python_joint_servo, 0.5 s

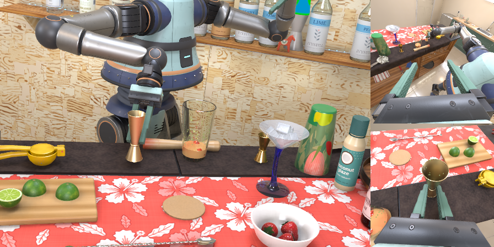R joints 98 92 -106 123 -141 88 98, 389 -540 74, 34 -64 -69, -89 -47 0, 21. L joints 71 39 -21 110 -60 88 5, 352 83 353, -5 -89 -45, -94 -11 32, 80. Torso joints 395. Camera 1097 -1381 576, -52 77 -38, 80 59 10
right.servo_j([1.711, 1.601, -1.857, 2.151, -2.456, 1.536, 1.709])
right.gripper.move(0.021)
left.servo_j([1.236, 0.676, -0.363, 1.913, -1.050, 1.542, 0.095])
left.gripper.move(0.080)
torso.move(0.395)

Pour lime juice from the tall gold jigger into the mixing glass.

right.servo_j([1.708, 1.601, -1.858, 2.153, -2.459, 1.536, 1.713])
right.gripper.move(0.000)
